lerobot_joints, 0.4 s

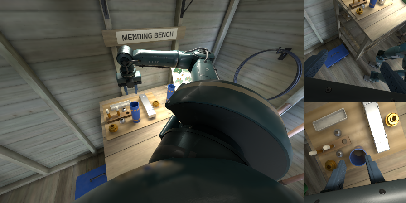R joints 94 77 -88 115 -100 92 78, 421 -394 247, 17 -16 -97, -67 -75 1, 40. L joints 40 78 -19 119 -60 79 -39, 377 246 345, 16 -67 -73, -98 -20 -2, 110. Torso joints 483. Base. Head -57 41. Camera 75 -71 579, 41 -63 -66, -84 -54 0
{"right_j1.pos": 93.9, "right_j2.pos": 77.5, "right_j3.pos": -88.4, "right_j4.pos": 114.9, "right_j5.pos": -100.3, "right_j6.pos": 92.3, "right_j7.pos": 78.4, "right_grip.pos": 36, "left_j1.pos": 40.2, "left_j2.pos": 77.7, "left_j3.pos": -18.8, "left_j4.pos": 119.5, "left_j5.pos": -60.4, "left_j6.pos": 79.4, "left_j7.pos": -39.4, "left_grip.pos": 100, "t1.pos": 482.9, "forward.pos": 0.0, "left.pos": 0.0, "turn_left.pos": 0.0, "pan.pos": -57.2, "tilt.pos": 41.2}

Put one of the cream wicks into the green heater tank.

{"right_j1.pos": 94.7, "right_j2.pos": 62.9, "right_j3.pos": -93.6, "right_j4.pos": 105.0, "right_j5.pos": -101.6, "right_j6.pos": 81.5, "right_j7.pos": 58.0, "right_grip.pos": 35, "left_j1.pos": 40.5, "left_j2.pos": 77.6, "left_j3.pos": -18.8, "left_j4.pos": 119.4, "left_j5.pos": -60.4, "left_j6.pos": 79.6, "left_j7.pos": -39.3, "left_grip.pos": 100, "t1.pos": 481.6, "forward.pos": -0.2, "left.pos": 0.0, "turn_left.pos": 0.0, "pan.pos": -57.1, "tilt.pos": 41.2}
